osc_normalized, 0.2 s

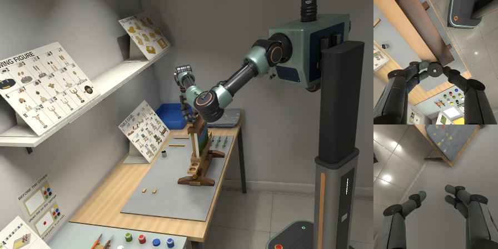R 553 -289 361, 43 -13 -89, 88 -14 45, 36, tips 0 -27 146, 12 26 146, -12 26 146. L 406 433 366, -1 0 -100, -100 -2 1, 26, tips 0 22 146, 12 -21 147, -12 -21 147. Base. Camera -786 1166 992, 78 -46 -42, -56 -81 -15

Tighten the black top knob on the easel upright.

[0.000, 0.000, 0.000, 0.000, 0.000, 0.000, 0.42, 0.000, 0.000, 0.000, 0.000, 0.000, 0.000, 0.000, 0.000, 0.000, 0.000, 0.000, -0.002, -0.004, 0.003, 0.013, 0.87, 0.000, -0.066, -0.032, 0.000, 0.045, -0.023, 0.000, 0.044, -0.020, 0.000, 0.000, 0.000]
